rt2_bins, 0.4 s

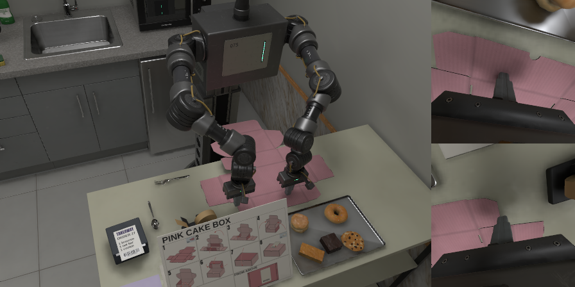R 571 -219 41, 0 0 -100, -4 -100 0, 0. L 583 11 15, 0 0 -100, -4 -100 0, 0. Base. Camera 1263 -662 1194, -63 30 -71, 39 92 5

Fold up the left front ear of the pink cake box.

0 126 113 129 128 128 128 255 128 128 128 128 128 128 255 128 128 128
